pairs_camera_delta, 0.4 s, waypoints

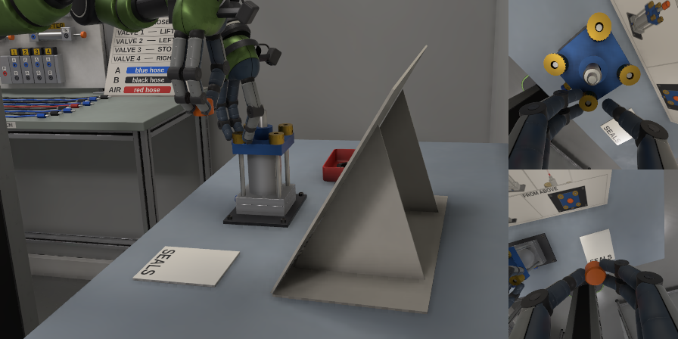R -67 -92 868, 2 97 22, -44 21 -87, 17, tips 0 -17 144, 12 17 146, -12 17 146. L -22 -62 1056, 5 96 28, 52 22 -83, 25, tips 0 21 145, 12 -22 147, -12 -20 147. Base. Camera 387, -5 -96 -28

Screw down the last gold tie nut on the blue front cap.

R: position x=-1 y=-1 z=+0 grip=-15 thumb thumb_x=+0 thumb_y=+28 thumb_z=-14 index index_x=+0 index_y=-28 index_z=-14 middle middle_x=+0 middle_y=-27 middle_z=-13 | L: position x=-2 y=-1 z=+4 rotation rx=+0.0 ry=+0.1 rz=-0.1 grip=-1 thumb thumb_x=+0 thumb_y=+0 thumb_z=+0 index index_x=+0 index_y=+3 index_z=-1 middle middle_x=+0 middle_y=+1 middle_z=+0 | base forward=+0 left=+0 turn_left=+0.0
